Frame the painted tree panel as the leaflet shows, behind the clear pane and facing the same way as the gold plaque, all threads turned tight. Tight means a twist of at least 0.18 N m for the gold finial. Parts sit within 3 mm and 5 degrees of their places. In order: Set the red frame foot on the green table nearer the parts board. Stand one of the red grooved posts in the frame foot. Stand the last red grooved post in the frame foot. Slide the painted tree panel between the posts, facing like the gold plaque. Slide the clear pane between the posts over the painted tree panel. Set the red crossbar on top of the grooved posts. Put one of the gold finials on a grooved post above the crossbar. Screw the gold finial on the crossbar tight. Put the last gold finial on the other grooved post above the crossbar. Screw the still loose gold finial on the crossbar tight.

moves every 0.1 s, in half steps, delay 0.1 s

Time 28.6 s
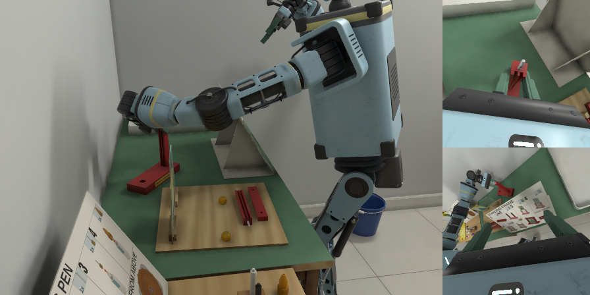C522 R546548670437567462492543590110e630561724 L447621589533565569590500457026e498580515

L500500500
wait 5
L500500500500500500528
hold
hold
hold
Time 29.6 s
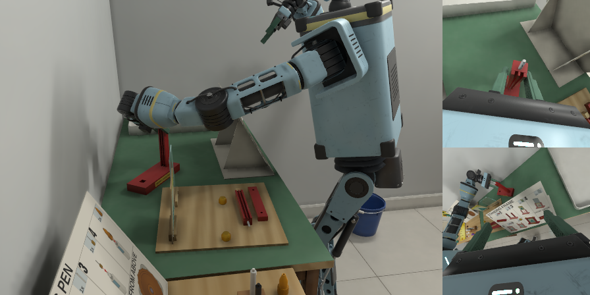C522 R546548670437567462492543590110e630561724 L447621589533565569590500457041e498580515

hold
hold
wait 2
L496480495
L494460487
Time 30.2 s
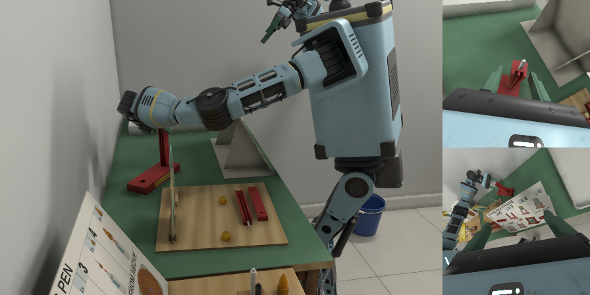C522 R546548670437567462492543590110e630561724 L447621589533565569590500457054e498580515

L493452483501502502500
L496458482501504504500
L500466479502512512500
L507476475504520520500
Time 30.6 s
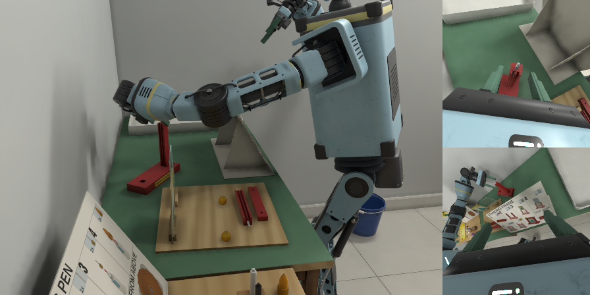C522 R546548670437567462492543590110e630561724 L446611585532566568589503455054e497576513

L517486467505524523500
L526492462504524526500
L528496457504526526500
L532500454504526526497
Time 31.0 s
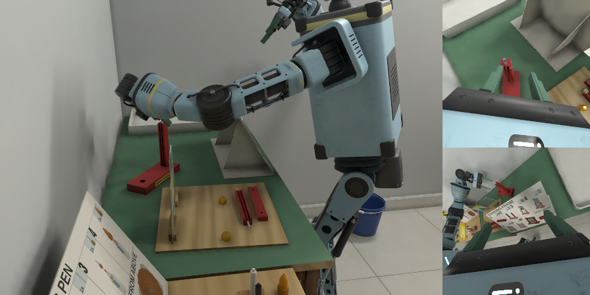C522 R546548670437567462491543590110e630561724 L450608578531570564578520440054e499575504

L534504454504526526500
L535506451504526526500
L537508451506526525500
L539510450506526525500
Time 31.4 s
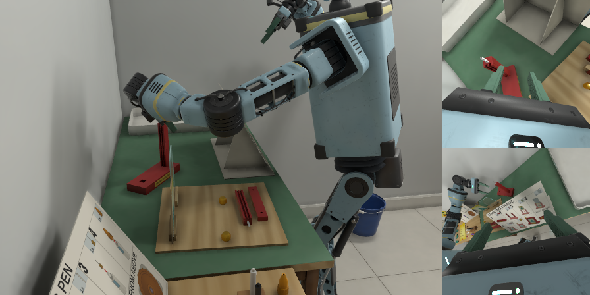C522 R546548670437567461491543590110e630561724 L457609567529574561559536428051e504575492

L540512447504526526500e534482437
L540512447504526526496
L541512449506526525500
L541512449506526525496
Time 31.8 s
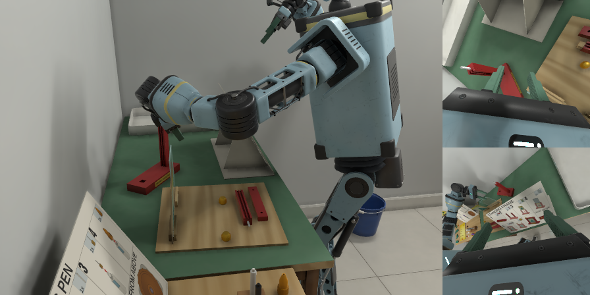C522 R546548670437567462492543590110e630561724 L466612556525578558535549420047e512572478

L542514447504526526500
L542514447504526526500
L542516447504526526500
L542516449503524524497
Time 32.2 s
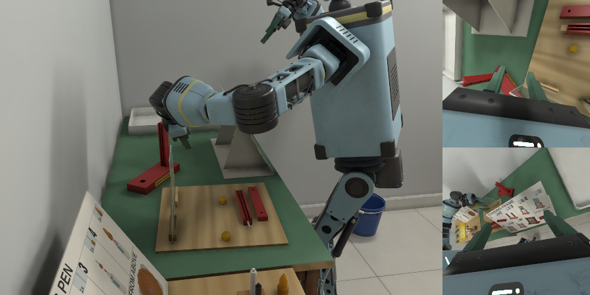C522 R546548670437567462491543590110e630561724 L475615545520580556508556417046e522564465

L542516449504524526500
L542518447504526526500
L542518447504526526500
L542518449506526525500
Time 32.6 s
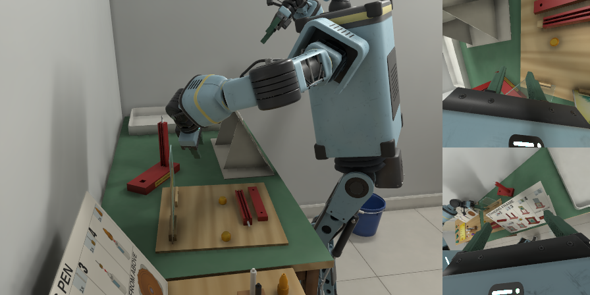C522 R546548670437567462492543590110e630561724 L485619533514582555481557420043e532549457

L542518449506526525500
L542518449504526526496
L542518449504526526500
L541520451505526528500
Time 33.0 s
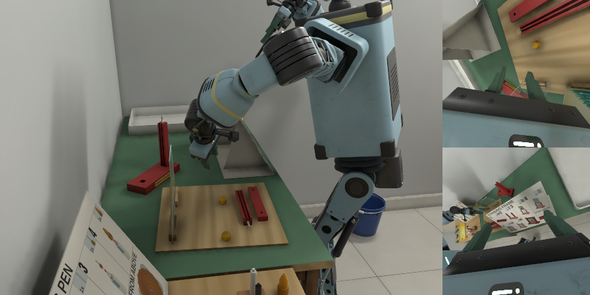C522 R546548670437567462492543590110e630561724 L494623522508582556455553428039e540534454

L541522451505526528500
L542522453504526526500
L540520454504528526500
L539522456504528526500
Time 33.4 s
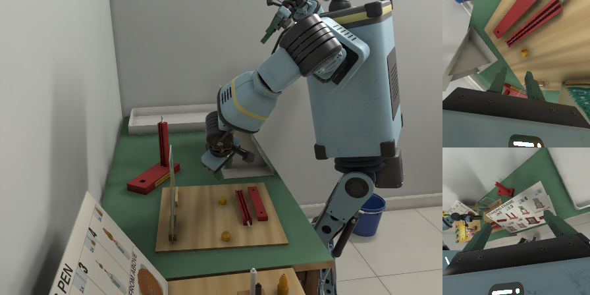C522 R546548670437567462491543590110e630561724 L503628512502582558432544441039e548528452

L539522456504526526500
L537524459505526528500
L536524461505526528500
L535524464504526526500
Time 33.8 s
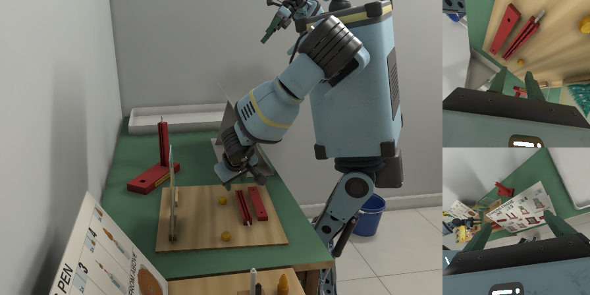C522 R546548670437567461491543590110e630561724 L512633502497580560414529457039e557529450

L531526467504526526500e548530487
L528528470504526526500e548538487
L523530480504526526500
L517532486503524524500
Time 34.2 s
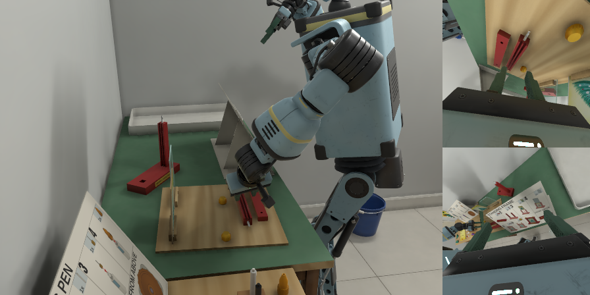C522 R546548670437567462491543590110e630561724 L518639495493577564404512476039e567535447

L510532497501516516500
L503530503501510510500
L501518502
L500506500
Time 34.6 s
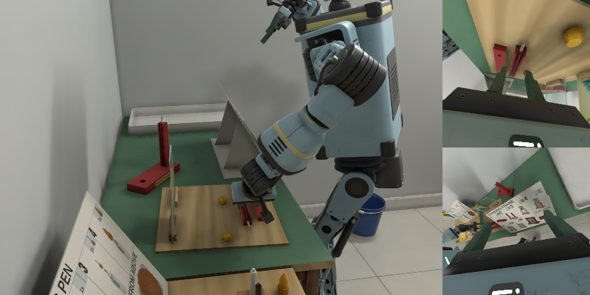C522 R546548671437567462492543590110e630561724 L520645495492575566401501487039e569542446

hold
hold
L498518507499500503500
L497538511
L496546514
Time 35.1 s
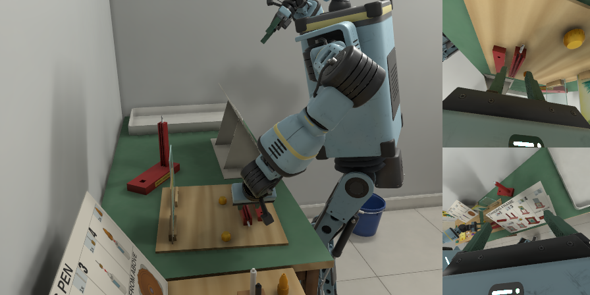C522 R546548671437567462492543590110e630561724 L520647495491575565401500487039e568543446

L497544511
L499538511
L499532509
L499518504
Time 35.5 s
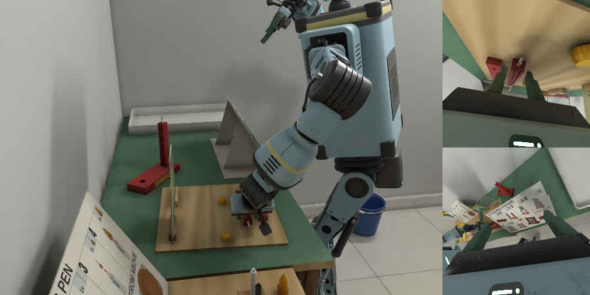C522 R546548670437567462492543590110e630561724 L519657498491575566401500487039e563550446

hold
hold
L500500500500500500461
L500500500
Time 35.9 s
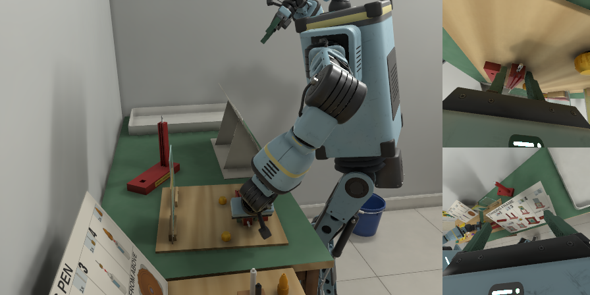C522 R546548670437567462492543590110e630561724 L519659499491575565401500487039e561552446

hold
hold
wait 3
L500496500
L500476500
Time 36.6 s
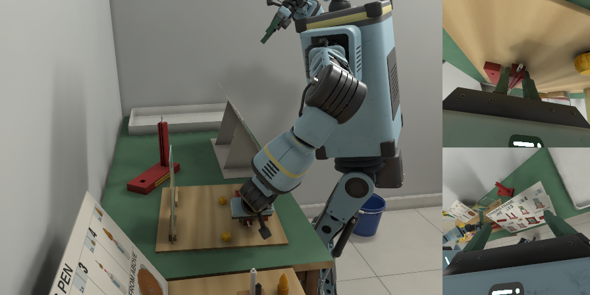C522 R546548670437567462492543590110e630561724 L519659499491575565401500487026e561552446

L499452503498500501500
L492428509492502501500
L482414516486504502500e518432503
L470410524480506502500e510436505
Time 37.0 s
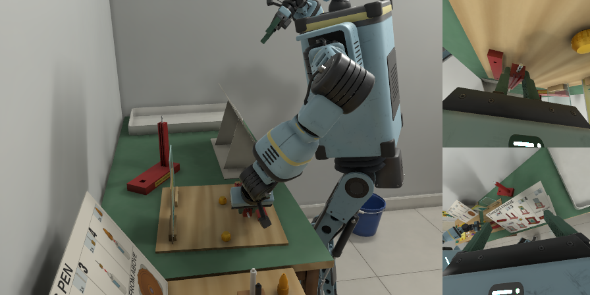C522 R546548670437567462492543590110e630561724 L518649499491577563401499488026e565544446

L459412530476508503500e493440511
L449416537474508504500
L444424541474508504500
L439426545475506506500
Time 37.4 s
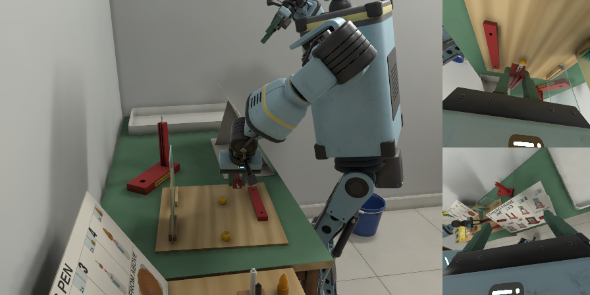C522 R546548670437568462492543590110e630561724 L511630506492587548400495494026e563530448

L435430548472506505500
L432434549472508505500e439532507
L429438548470508505500e427556508
L427442548470508505500
